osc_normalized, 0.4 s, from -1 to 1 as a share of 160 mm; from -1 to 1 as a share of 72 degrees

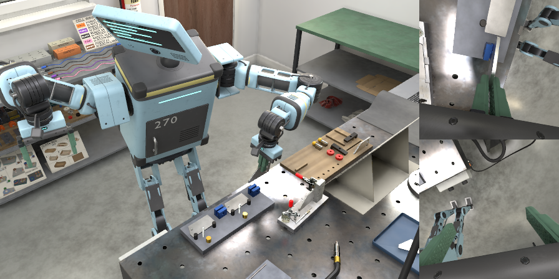R 337 -482 425, 0 0 -100, 0 -100 0, 110. L 399 198 143, -10 -4 -99, -98 -19 11, 4. Base. Camera 1329 -505 1125, -71 37 -59, 48 88 -2

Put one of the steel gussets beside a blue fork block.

[0.000, 0.000, 0.000, 0.000, 0.000, 0.000, -1.00, 0.029, -0.297, -0.189, -0.004, 0.010, 0.000, 1.00, 0.000, 0.000, 0.000]
